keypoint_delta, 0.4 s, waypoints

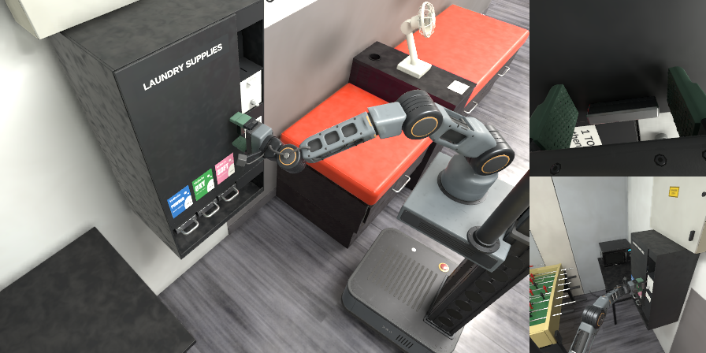R -76 741 793, -80 0 60, -1 -100 -1, 84. Camera 1898, 0 77 64, 100 0 0

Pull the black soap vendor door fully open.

R499499501500472499500529499
